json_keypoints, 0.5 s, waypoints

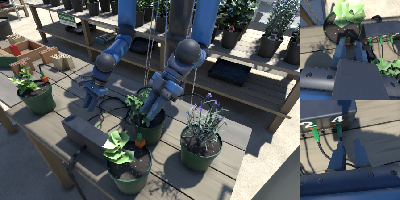R 600 -73 106, 46 -21 -86, -4 -98 22, 22. L 605 255 258, 68 -20 -71, -30 -95 -1, 22. Base. Camera 946 491 669, -63 -42 -65, -56 83 0
{"right": {"points": [544.5, -48.2, 209.4, 600.5, -53.2, 101.4, 598.8, -93.8, 110.3]}, "left": {"points": [523.5, 278.9, 343.3, 598.4, 234.8, 257.9, 610.8, 274.5, 258.4]}, "base": [0.0, 0.0, 0.000]}

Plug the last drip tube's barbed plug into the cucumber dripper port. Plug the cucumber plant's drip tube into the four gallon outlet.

{"right": {"points": [495.3, -57.8, 245.6, 544.3, -69.4, 127.7, 533.0, -150.5, 165.5]}, "left": {"points": [511.6, 251.9, 444.6, 574.3, 172.9, 365.5, 613.1, 254.4, 366.4]}, "base": [-0.2, 0.0, 0.000]}
